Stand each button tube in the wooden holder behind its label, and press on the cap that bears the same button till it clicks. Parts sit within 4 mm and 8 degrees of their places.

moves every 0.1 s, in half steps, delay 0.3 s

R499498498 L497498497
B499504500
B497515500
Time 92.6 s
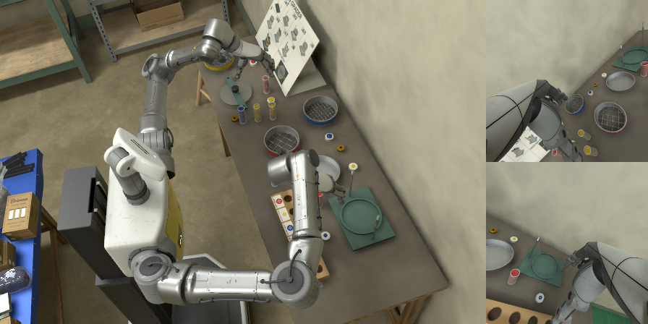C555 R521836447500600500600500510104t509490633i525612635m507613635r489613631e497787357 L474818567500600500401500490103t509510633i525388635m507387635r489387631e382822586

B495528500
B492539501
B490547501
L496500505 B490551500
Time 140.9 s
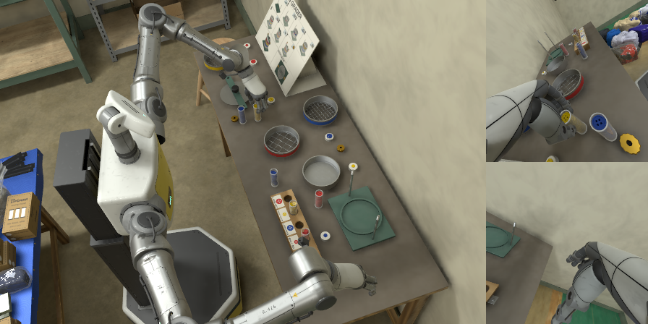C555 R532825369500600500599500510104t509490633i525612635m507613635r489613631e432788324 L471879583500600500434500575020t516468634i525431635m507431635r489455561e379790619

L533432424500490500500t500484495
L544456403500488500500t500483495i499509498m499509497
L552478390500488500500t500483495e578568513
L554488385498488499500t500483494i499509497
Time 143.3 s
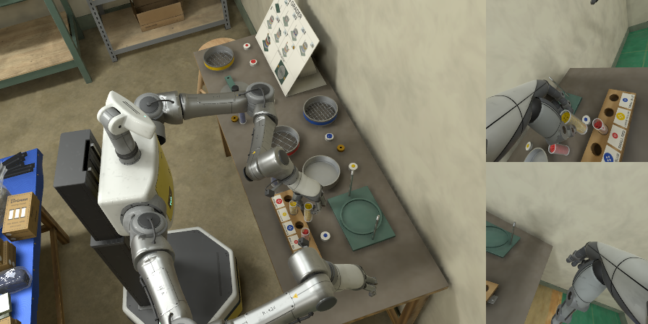C555 R532825369500600500599500510104t509490633i525612635m507613635r489613631e432788324 L513854441500600500404499526019t516468634i526431635m506432635r489454560e477822535

L500564466499488498500t499482495
L499556489498490499500t499483495
L499540498500492500500t499483494
L498520501t499482494
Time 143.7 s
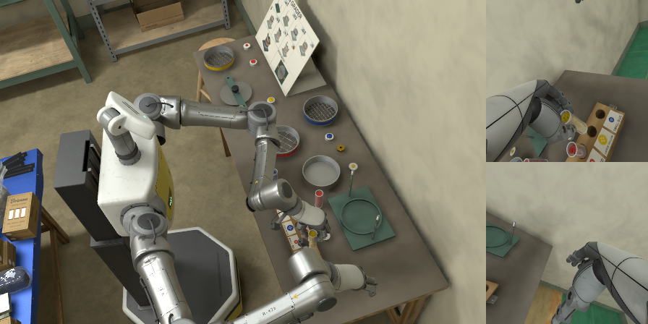C555 R532825369500600500599500510104t509490633i525612635m507613635r489613631e432788324 L515864425500600500402500517019t516468634i526431635m506432635r489454560e477827518

Lt499482495
L498500501499500498500t499483495
Lt499483495
L497498503500500500500t499482495
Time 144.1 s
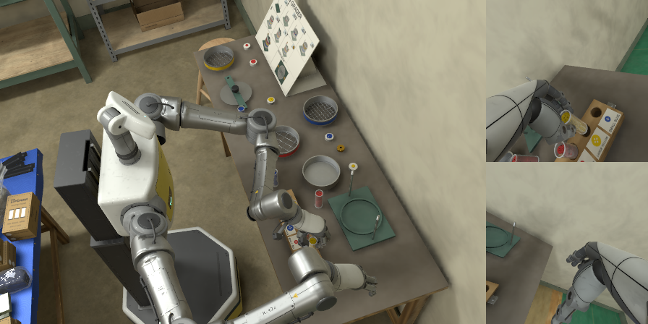C555 R532825369500600500599500510104t509490633i525612635m507613635r489613631e432788324 L515870424499600500401499514019t516467634i526431635m506432635r489454560e476830517

L497498503t499482495
L495504503t499482495
L494512505t499482494
L494518505t499482494
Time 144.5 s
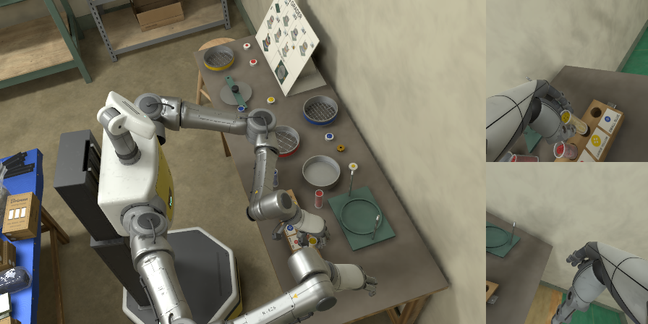C555 R532825369500600500599500510104t509490633i525612635m507613635r489613631e432788324 L515870425500600500401500514019t516468634i526431635m506432635r489454560e476830517

L497522503t498482494
L498528501t498483494
L498530501t498483494
L498524501500500500500t498483495
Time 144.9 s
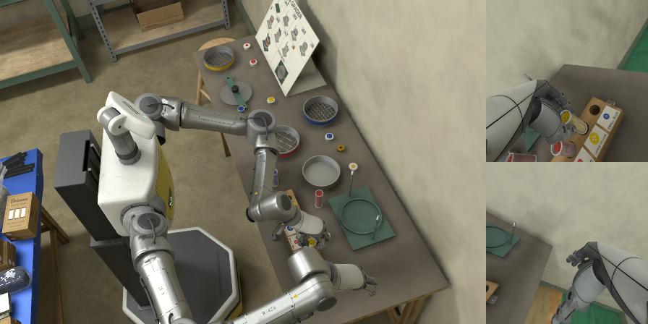C555 R532825369500600500599500510104t509490633i525612635m507613635r489613631e432788324 L514874425500600500401500514019t516467634i526431635m506432635r489454560e476833517

L498518501t498483495
L498510501t498483495
Lt498482495
Lt498482495
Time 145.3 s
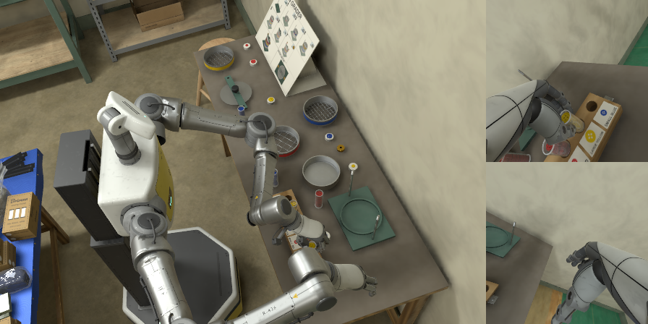C555 R532825369500600500599500510104t509490633i525612635m507613635r489613631e432788324 L514880425500600500401500514020t516468634i526431635m506432635r489454560e475836517

Lt498482495
Lt498482494
Lt498482494
L499498504t498482494
Lt498482494
Lt498483494
Lt498483494
